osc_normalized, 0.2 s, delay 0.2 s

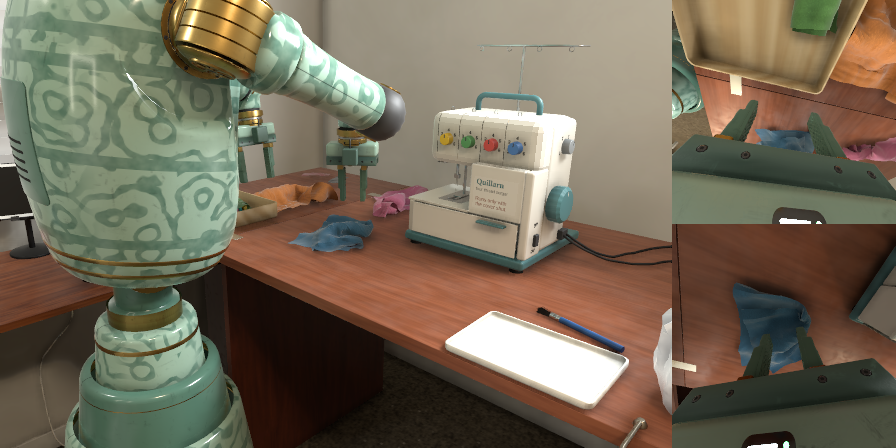R 499 50 94, 2 -1 -100, 69 -73 2, 34. L 363 253 120, 3 -17 -98, 99 17 0, 70. Base. Camera -243 -908 416, 56 77 -31, 81 -59 0

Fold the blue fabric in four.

[-0.016, 0.012, 0.005, 0.000, 0.000, -0.236, 0.38, 0.000, 0.000, 0.000, 0.000, 0.000, 0.000, -0.28, 0.000, 0.000, 0.000]
